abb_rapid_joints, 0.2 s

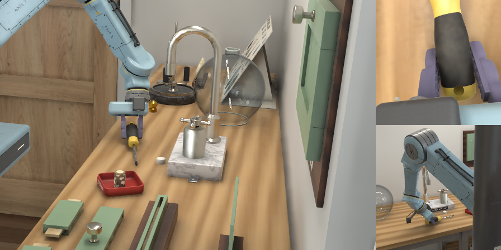R joints -48 44 -23 109 -32 45 109, 505 163 868, 13 -47 -87, -96 -28 1, 32. Torso joints 509. Base. Camera 791 -1356 1415, -9 94 -32, 99 12 6
MoveAbsJ [-47.8,44.0,-23.1,109.0,-32.3,45.1,108.8], vmax, fine, tool0;
g_MoveTo 31.6;
Set_torso [509.0];
Set_base [0.0,0.0,0.0];

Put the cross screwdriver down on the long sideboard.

MoveAbsJ [-46.5,44.6,-22.0,108.9,-30.9,43.6,108.5], vmax, fine, tool0;
g_MoveTo 45.9;
Set_base [-0.1,0.0,0.0];
